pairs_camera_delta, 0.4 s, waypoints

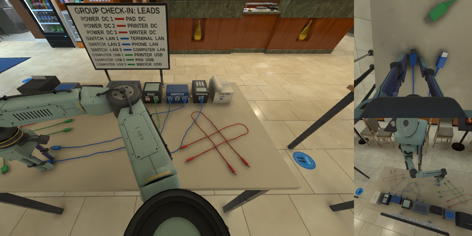R -509 169 497, 0 69 72, -21 -71 67, 31. Base. Head 0 46. Camera 1294, 0 -70 -72

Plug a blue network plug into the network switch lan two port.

position x=+0 y=+0 z=+0 grip=-31 | base forward=+0 left=+0 turn_left=+0.0 | head pan=+0.1 tilt=+0.0
